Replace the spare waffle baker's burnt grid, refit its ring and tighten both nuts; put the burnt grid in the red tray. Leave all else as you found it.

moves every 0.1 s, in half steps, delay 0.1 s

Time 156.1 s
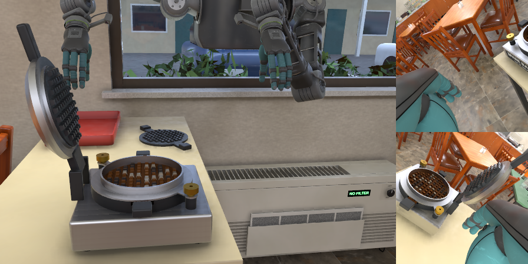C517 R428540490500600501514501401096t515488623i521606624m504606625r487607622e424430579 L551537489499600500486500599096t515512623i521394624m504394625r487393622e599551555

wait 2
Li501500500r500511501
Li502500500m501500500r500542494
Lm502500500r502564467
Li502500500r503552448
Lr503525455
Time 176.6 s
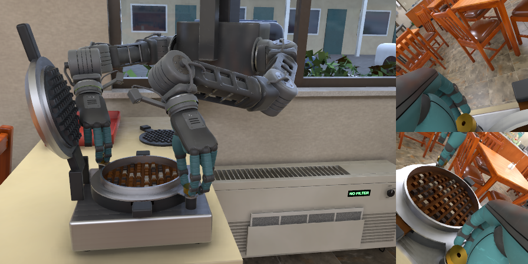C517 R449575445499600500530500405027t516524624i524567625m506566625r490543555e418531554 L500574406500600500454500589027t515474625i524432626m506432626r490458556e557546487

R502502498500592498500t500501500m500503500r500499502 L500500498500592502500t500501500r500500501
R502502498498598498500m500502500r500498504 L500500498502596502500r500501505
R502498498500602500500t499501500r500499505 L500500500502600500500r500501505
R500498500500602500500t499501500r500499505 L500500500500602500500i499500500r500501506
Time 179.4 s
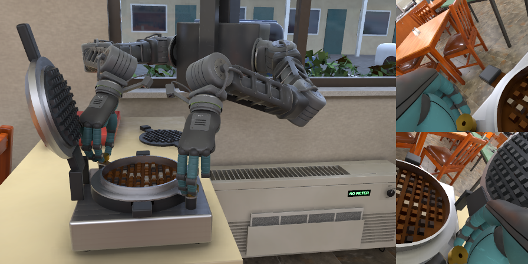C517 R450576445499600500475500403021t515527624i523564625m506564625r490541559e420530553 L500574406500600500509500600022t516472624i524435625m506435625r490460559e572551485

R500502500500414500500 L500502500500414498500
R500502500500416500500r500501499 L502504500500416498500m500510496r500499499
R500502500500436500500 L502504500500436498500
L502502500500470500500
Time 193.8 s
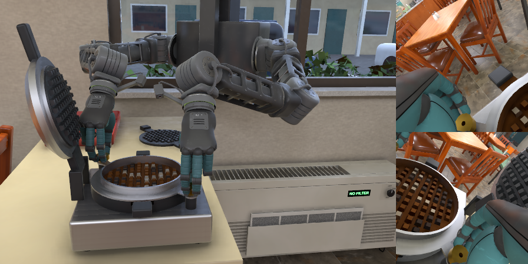C517 R450576445499600501495501400021t516528624i524565625m506564625r490542557e418530554 L500574406499600500489500599021t515472624i524435625m506435625r490459558e567549486

R500500498498418498500 L502504498500418498500
R500500498498444500500 L502502498500442498500
R502500498498476500500
hold
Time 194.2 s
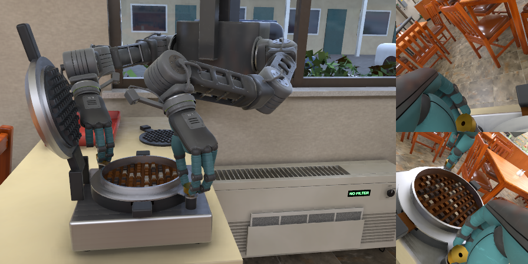C517 R450576445500600500549500413021t516528624i524564625m506564625r490542556e421534553 L500574406500600500437500578021t514472624i524436625m506435625r490458556e549542488

L504504499500500500500t504480494i498508498m500508497r500499500
Lt504477492i498509497m500510496
L502500498
hold
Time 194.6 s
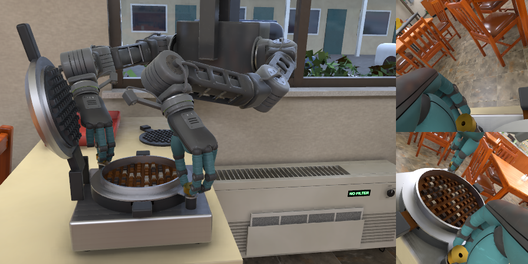C517 R450576445500600500549500413021t516528624i524564625m506564625r490542555e421534553 L500574406500600500437500577021t515472624i524435625m506435625r490457556e549542488

hold
Rt499523492m500490496r500501500
Rt499522493i498490497 Lt504478493m500509496
Rt500511497i499495498m500495498 L502500498500502500500t502489498i499504499m500504499
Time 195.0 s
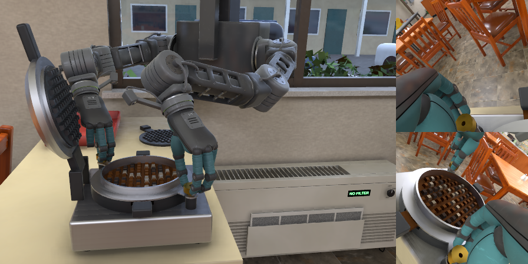C517 R450576445500600500549500413021t516528624i524564625m506564625r490543555e421534553 L500574406500600500437500577021t515472624i524435625m506435625r490457556e549542488

R500500498500502500500t501500500i500501500m499500500r500499500 L502502498500504500500t500501500i500499500m500499500
R500500498502524500500t501498500i500503500m500502500 L502504498502524500500t500502500i500498500m500498500
R500502500502556500500t501496500i500505500m500505500 L502502498502554500500t500502500i500497500m500497500
R500502500500576500500 L502502500500576500500
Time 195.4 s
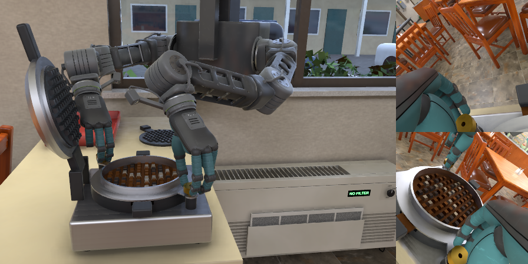C517 R450576445500600501532501405027t516525625i524567625m506566625r490542555e419533554 L500574406500600500452500588027t515475625i524433625m506433625r490457556e556546487

R502502500498584500500 L504500501500586500500i500499500
R502500500500588500500t499500500r500499503 L502498500502590500500t499500499
R500498498500594500500t499501500r500499505 L500496500502596500500e572510496
R500498498500600500500r500499505 L498498500500602502500
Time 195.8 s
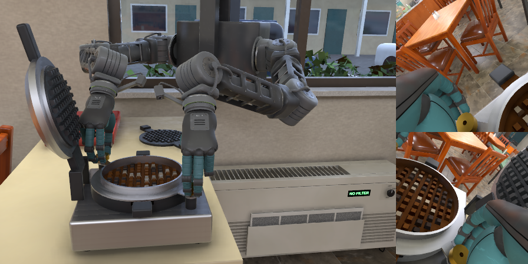C517 R450576445500600501478501403031t516523625i524569625m506569625r490542557e419530554 L501574406501600501505499600028t515475624i524432625m506432625r490457556e568551486

R500498498500602500500r500499506 L500498500500604502500r500501502
R500500500500602500500r500499505 L500498502502602502500r500501503
R500500500500590500500r500499504 L498498500502590502500r500502504
R500500500500574500500 L496498499500574502500i500501500r500501503
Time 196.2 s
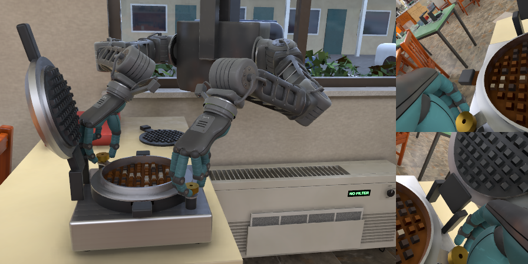C517 R450575445500600500414500448030t515524625i524569625m506569625r490540564e438528544 L501574406501600500576499565029t514476624i524431625m506432625r490458559e576550485

R500500502500564500500r500500501 L498498502500564502500
R500500502500550500500 L498498502500550502500r500500501
R502500500500526500500 L500500500500526500500r500500501
Li500499500m500499500r500501503
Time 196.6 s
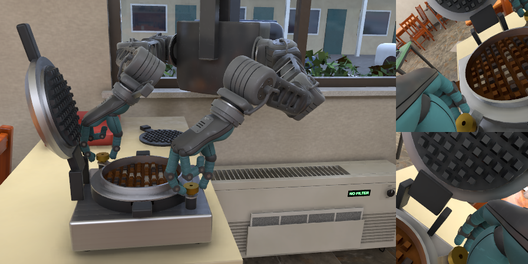C517 R450575445500600500402500480031t515524625i524569625m506569625r490540565e453528540 L500574406500600500593500536029t514476624i524432625m506432625r490459561e572547485

L500500502500500500500
Lt500500501
Rr500500501 Lr500500502
Lr500500502
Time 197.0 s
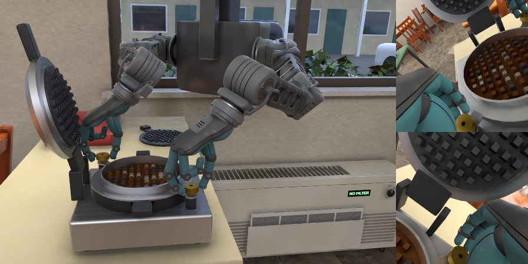C517 R450575445500600500402500481030t515524625i524569625m506569625r490540566e455527540 L500574406500600500594500535030t514476624i524431625m506431625r490460564e571546485

Rt500506500i499496500m501495500 Lt501495500i500504500m500504500r500500503
R500500502500498500500 L500502500500498500500t501494500m500505500
R500500500500496500500t500503500i500496500m500495500 L500500500500496500500t500494500i500504500r500500501
R498500500500496500500t500500499i500496500m500500499 L500500500500496500500t500497499i499501500m500501500
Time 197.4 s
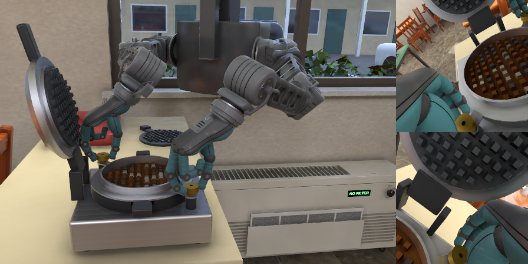C517 R450575445500600500402500480025t515526625i524566625m507566626r490540566e454528540 L500574406500600500593500536025t515473625i524433625m506433625r490460566e572546485

R498502500502496500500t500507499i500499500m500497499 L500502500500496500500t501488497i499505499m500505498r500500498
R500502500502494500500t501516496i499496499m500494498r500500498 L500502500500494500500t502480493i498509497m500509496r500500497
R500500500500492500500t501525493i499493498m499490497r500500497 L500500500500492500500t503477492i498511497m500511496
R498500500500470500500t501525492i499490497m499488496 L500500500500470500500r500500497
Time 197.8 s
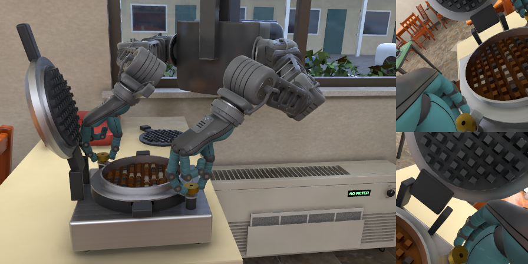C517 R450576445500600501403500476023t516527625i524565625m507566625r490540565e453528540 L500574406500600500592500540022t515471624i524434625m506434625r490460564e572547485

R498500500500444500500i499489497r500500497e403498525 L500500498500442500500i499512497m499511496r500500497
R498500502500424500500m500488495r500500497 L498500498500426500500t502478493
R498500502500412500500i498490497 L498500498500414500500r500500497
R498500500500404500500r500500497 L500500498500404500500
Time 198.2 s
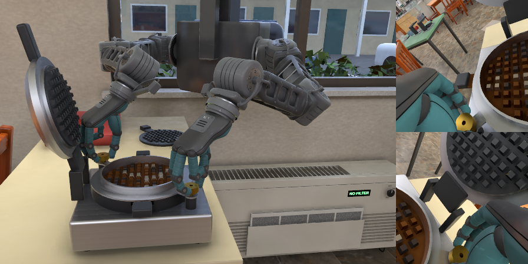C517 R450576445500600500421500438022t517528625i524565625m506565625r490540561e437528544 L500574406500600500567500574021t515471624i525435625m506435625r490460561e577550486

R498500500500400500500e422512541 L500502498500398500500r500499497
R498500500500400498500r500501497 L500502498500400500500
R498500500500404498500 L500502498500404498500
R498500500498408500500e476510518 L500502498500408498500i498510497r500499498e426474501
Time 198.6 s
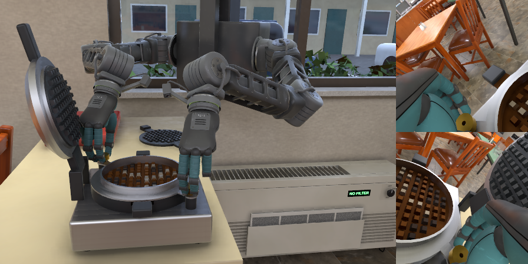C517 R450576445500600501489501401022t517528625i524565625m506565625r490541558e419532554 L500574406499600500494500600021t515472624i525435625m506436625r490459558e568550486

R498500500498412500500t499524492r500501498 L500502498500412498500
R498500500500414500500e512508492 L502502498500414498500
R500500498500434500500 L502502498500434498500m500509497r500499499
R500500498498466498500t499523492r500502499 L502502500500466498500
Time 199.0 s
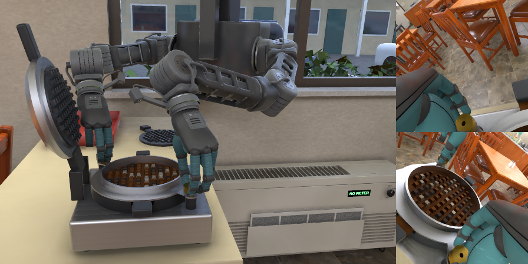C517 R450576445499600501542501409022t517528625i524565625m506565625r490542556e419533554 L500574406500600500443500582021t514472624i524436625m506435625r490458556e555545487

hold
R500500498500498500500
hold
hold
R498500498500502500500t499512497i499495499m500494498 L502504498500502500500t502488497i499505499m500505498
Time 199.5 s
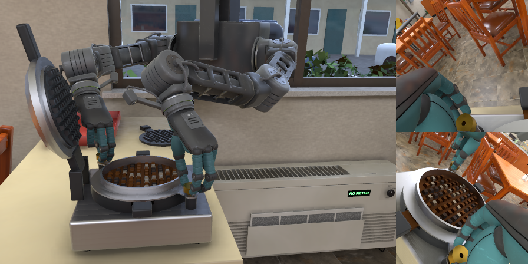C517 R450576445500600500550500413022t516528625i524565625m506565625r490544555e421533553 L500574406500600500437500577021t514472624i525435625m506435625r490457556e549542488

R498500498500510500500t500501500i500500501m500499500 L502504498500510500500t499500500i500501500m500501500
R498500498500536500500t500498500i500502500m500502500 L502502498502536500500t500502500i500498500m500498500
R500500500500564500500t500496500i500504500m500504500 L502502498502564500500t500503500i500496500m500495500
R502500500500580500500i500503499 L502502500500582500500i500496500m500496500
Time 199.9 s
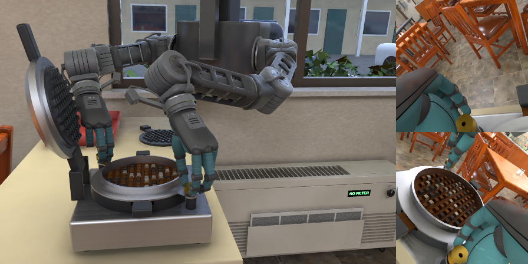C517 R449576445500600501533501406026t516526625i524567626m506566625r490544555e418532554 L500574406500600500451500587025t514475625i525435625m506434625r490457556e558547487

R502500498500586500500t500498500 L502500500500588500500e585526493
R502500498500590498500r500499501 L500498500502592500500
R502498498498596500500r500498505 L500498500502598500500r500501504
R500500500498602500500t499501500r500499505 L498498502502602502500r500501505
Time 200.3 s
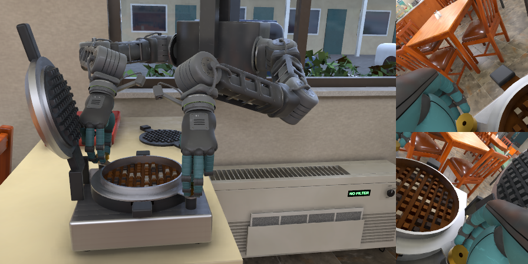C517 R450576445500600501471501404031t516523625i524569625m506569625r490543556e422527552 L500574406501600500513499599030t515476625i525431625m506431625r490457556e573551486

R500498500500602500500r500499505 L500498502500602502500i499500500r500501505
R500500498500596500500r500499505e594490458 L500498500500596502500r500501505
R502500500500582500500r500499505 L500498498500582502500m501500500r500501505
R500500500500568500500r500499504 L498496500502570502500r500501504
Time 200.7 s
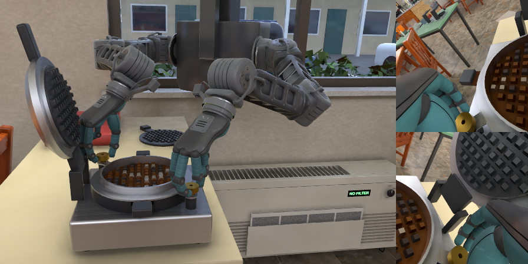C517 R450575445500600500416500446030t515524625i524569625m506569625r490541563e439526543 L501574406501600500574499567030t515476625i524431625m506431625r490459562e576549486

R500502500502560500500 L498500502502562502500
R502500500500542500500 L498498502500542502500
R502500502500520500500t500501499 L500500500498518500500
Lr500500501
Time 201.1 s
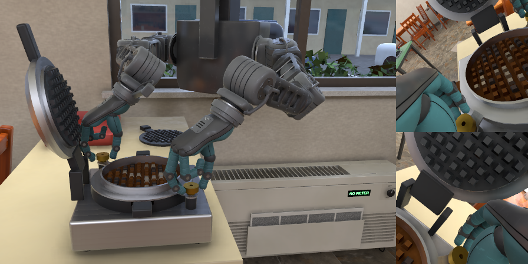C517 R450575445500600500402500480030t515524625i524569625m506569625r490541566e455526540 L500574406500600500593500536030t515476625i524431625m507431625r490460565e572546485

hold
Ri500498500m500497500 L500500500500500500500t500496500i500502500m500502500
R502500498500498500500t500499500i500496500m500495500 Lt500494500i500505500m500505500
R500500498500496500500i500496500m500495500 L500500500500496500500t500494500
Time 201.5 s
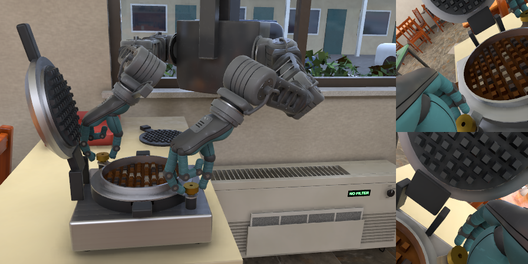C517 R450575445500600500402500481029t515524624i524568625m506568625r490541566e455526540 L500574406500600500594500535028t515475625i524432625m507432625r490460566e572546485

R500500500500494500500i500496500m500495500 L500500500500494500500t500499500i500505500m499500500
R500500500500494500500i500496500m500500499 Lt501492498i500502499m499503499
R500500500500496500500i500498500 L500502500500496500500t502483495i499506498m499507497r500500497
R502500500500494500500t500507499i499498499m500496498 L500502500500494500500t502478493i499508497m500509496
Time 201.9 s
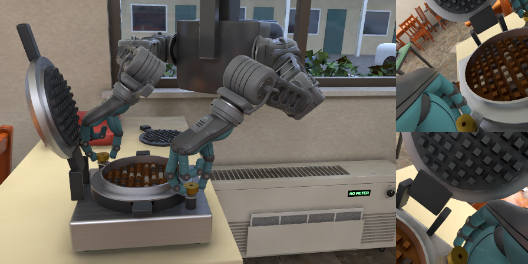C517 R449575445500600500403500478026t515523624i524564625m506565625r490541566e453526540 L500574406500600500593500538024t515473625i524435625m506434625r490460566e572546485

R502500500500474500500t501515497i499495498m500492498r500500497 L500500500500474500500t502482495i499507498m500507497r500500497
R500500500500448500500t501516496i499493497m500491497 L500500498500448500500i498508498r500500497
R500500500500430500500t501513497i499493498r500500497 L500500498500428500500t502482495m500507498r500500497
R500500500500416500500r500500497e400496539 L500500498500416500500m500508497e512510500
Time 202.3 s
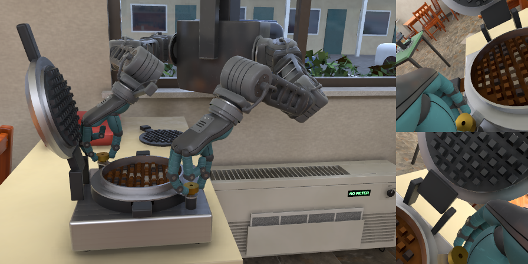C517 R450575445499600500412499453022t516527624i524564625m507564625r490541563e438527544 L500574406500600500579500561022t514472624i524435625m506434625r490459562e576550486

R500500498500404498500t500515496i498492498m499491497 L500500498500406500500t503479493i499509497m500509497r500500497
R502500500500400498500t500514496i499493498m499492497r500500497 L500500498500400500500t503477492i498510497
R502500500500400500500t500516496i499492498m499491497r500501497e435512538 L500502498500398500500r500499497
R500502500500406500500t500518495i499490497m500490496 L500502498500404500500i498510497e442486496
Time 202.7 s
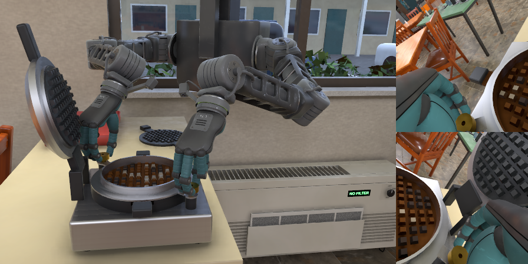C517 R450575445500600500462500408022t516527624i524564625m506564625r490541560e421528552 L500574406500600500523500597022t514472624i524435625m506435625r490459559e572551486

R500500498500412500500t500519494m500489496r500501497e476512516 L502500498500410498500r500499498
R500500498500416498500 L503502496500416498500
R500502498500418498500r500501498 L502502498500418498500
R502502498500428500500t499516495i498491497m500490496 L502502498500426498500r499499499
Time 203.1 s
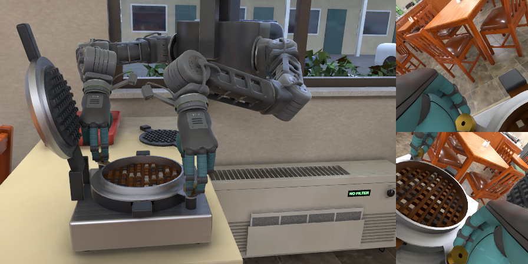C517 R450575445500600500525500403021t516527624i524564625m506563625r490542557e419532554 L500574406500600500460500592021t513472624i524436625m506435625r490458556e557545487

R502500500500456500500t500519494i498490497m500489496r500501499 L502502498500454498500
R502502500500482500500m500490496 L504502501
Rt499513496i499494498m500493497
R500500500500500500500t499513497
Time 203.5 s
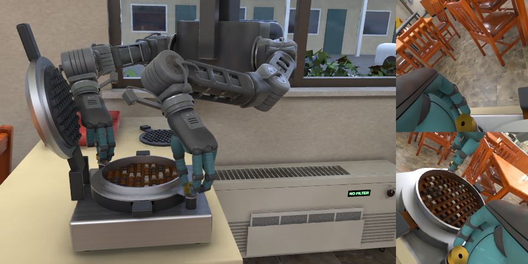C517 R450575445500600500550500414021t516527624i524563625m506563625r490543556e421533553 L500574406500600500437500577021t514472624i524436625m506435625r489457556e550542488

Rt499509498i499496499m500495498 Lt503483495i499507498m500507497
R500500500500504500500t500503500i500499500m500498500 L502502498502502500500t501495499i500502499m500502499
R500502500500512500500t500499500i500501500m500501500 L502502498502512500500t500501500i500499500m500499500
R500502500500540500500t500498500i500503500m500503500e482486511 L502502498500540500500t500503500i500496500m500496500
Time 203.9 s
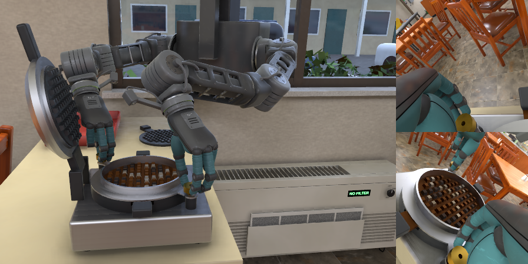C517 R450575445500600500548500412023t515525624i524564625m506564625r490543556e420533553 L500574406500600500437500578023t514473624i524435625m506434625r489457556e550542488

R500502500500566500500e479484514 L502502500500568500500
R502500502500582500500i500501500e491496506 L502502500502584500500i500498500m500498500
R502500500500588498500 L502498500502590500500
R502500498500594498500t500501500 L500498500500596502500
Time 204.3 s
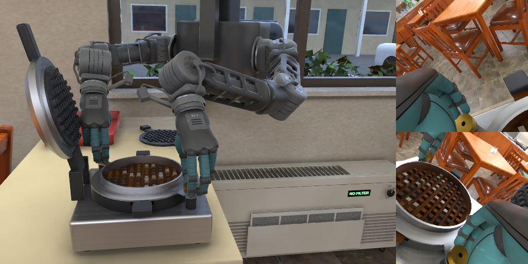C517 R450576445500600500502500400028t515524624i524567625m506567625r490543556e418531554 L500574406501600501481500598029t514476624i524432625m506431625r489457556e567549486

R500498498500600500500 L500498500500602502500
R500498500500602500500i500501500m500502500r500499501 L500498502502604500500e551498498
R500498500500600500500 L500496500502602502500r500501503
R500500500500594500500r500499502 L498496500500594502500t501500500i500499500r500501505
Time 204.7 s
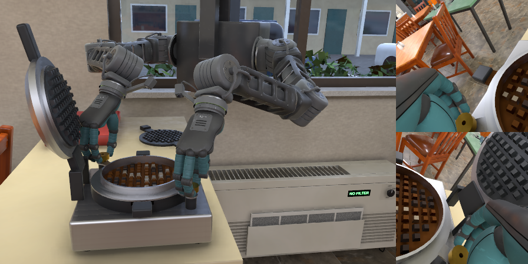C517 R450575445500600500436500423028t515525624i524567625m506567625r490542556e430529547 L500574406501600501551499586029t514476624i524432625m506431625r489457556e577550485

R502500500500580502500 L498498502500582502500r500501505
R500500500500568500500 L498498502500570502500r501501503
R500500500500558500500r500500502 L498500500502558502500r501501504e475470495
R500500500500536500500i500501500r500499504 L498500500500536502500r501501504
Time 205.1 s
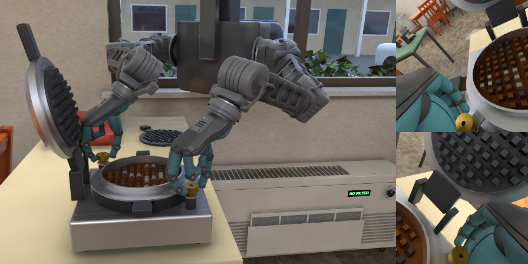C517 R450575445500600500406500465029t515524624i524568625m506569625r490542557e445528541 L500574406501600500587499550029t515476624i524431625m506431625r489459561e575548485

R502500500500514500500 L500498500
Rr500499504 L500500502500502500500r500500502
Rm500501500r500499504
R500500500 Lr500500501
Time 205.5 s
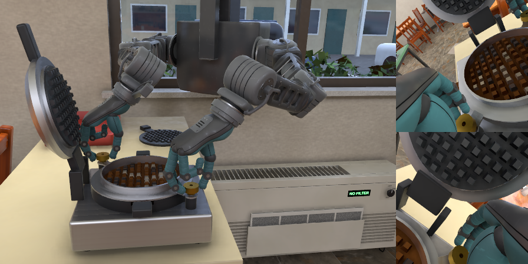C517 R450575445500600500402500481029t515524624i524569625m506569625r490541562e455528540 L500574406500600500594500535029t515476624i524431625m506431625r490460565e573545484

Rr500500502 L500500500500500500500
hold
hold
hold
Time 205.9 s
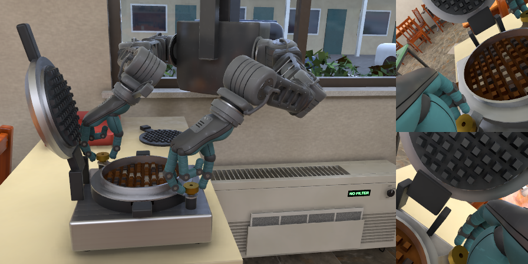C517 R450575445500600500402500480029t515524624i524569625m506569625r490540565e454528540 L500574406500600500594500535029t515476624i524431625m506431625r490460566e572545484

R500500500500498500500t500504500i500496500m500495500r500500501 L502500498500498500500t500495500i500504500m500504500
R500500500500496500500 L502500498500496500500
R498500500502496500500t500504500i500496500m500495500 L500500500500496500500t500495500
R500500500500496500500t500501500i499500500m500499500 L500500500500496500500i499500500m500501500
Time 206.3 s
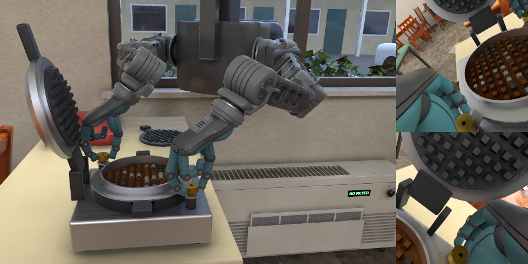C517 R450575445500600500402500478025t515525625i524566625m506566625r490540566e453528540 L500574406500600500593500537025t515474625i524434625m506434625r490460566e573545484

R500500500500494500500t500510497i499497499m500497498r500500499 L500500500500494500500t501488497i499504499m500504498r500500498
R500500500500490500500t501518495i499493498m500493497r500500497 L500502500500490500500t502480494i498508498m500508497r500500497
R500500498500468500500t502523493i499490497m500490496 L500502500500468500500t503477492i498510497m500510496e509524504
R498500500500442500500r500500497e405500524 L498500500500442500500i498511497m500511496r500500497
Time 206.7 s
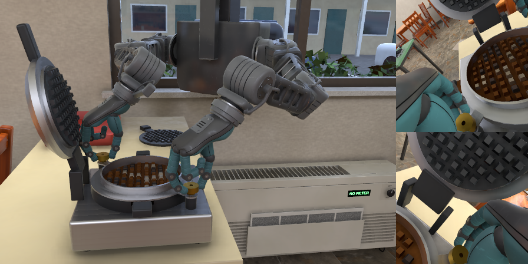C517 R450575445500600500404500472023t516528624i524566625m506566625r490540564e451528540 L500574406500600500590500543022t515471624i524433625m506434625r490460563e574546484

R498500500500424500500i499489497m500489496r500500497 L498500500500424500500i499512497r500500497
R498500498500410500500t501522493 L500500498500412498500
R500500498500402500500r500500497e410504541 L500500498500402500500t503478493r500500497
R500500498500398500500 L498500498500398500500
